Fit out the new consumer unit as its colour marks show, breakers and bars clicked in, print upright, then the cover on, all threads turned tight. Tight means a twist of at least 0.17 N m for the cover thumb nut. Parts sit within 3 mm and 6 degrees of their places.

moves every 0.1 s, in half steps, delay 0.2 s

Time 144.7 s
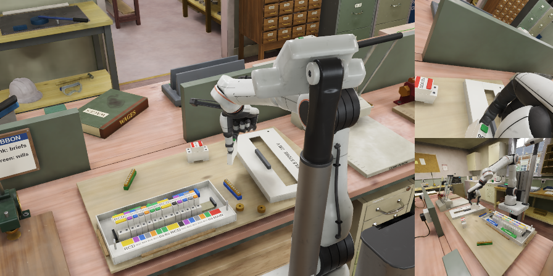C532 R515706571499600501535499594021t521536677i522597678m509561591r486558581l469558574e558610453

R477496465498560500500m500501499r500502499
R479500465496558499500
R479502463496560499500
R479502463496560499500
R477502463498558500500
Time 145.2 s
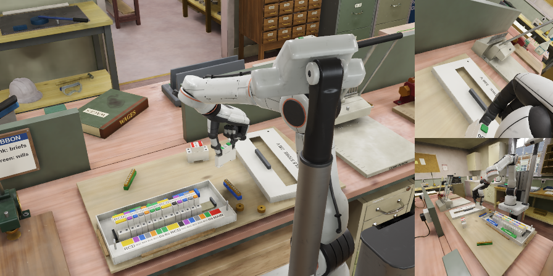C532 R509704562499600502579499561023t521536677i522597678m509564589r486561580l469559573e550612460

R479502463498558500500
R479502463496560499500
R479502465496560501500
R477502463498560502500
R479502461498562502500
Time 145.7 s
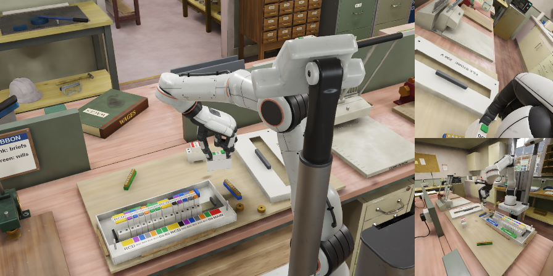C532 R502704551500600502600500505023t521536677i522597678m509564589r486561580l469559573e537618471

R479504463498562502500
R479508463498560502500
R481510463498560502500
R481514461498560502500
R479518463498560502500
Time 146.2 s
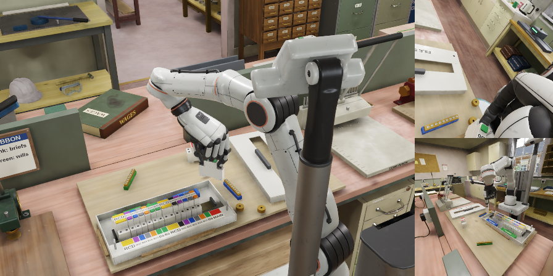C532 R496705542500600502587501451023t521536677i522597678m509564589r486561580l469559573e532622478

R481528463498558502500
R483538466497556504500
R487546473497542504500
R493546482499526504500
R498534491500512502500
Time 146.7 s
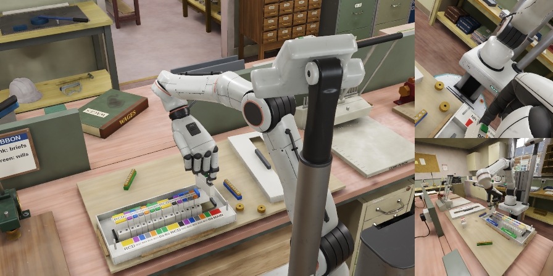C532 R490713533501600501550501413023t521536677i522597678m509564589r486561580l469559573e532624481

hold
R502500498
hold
R502498498500500502500
hold
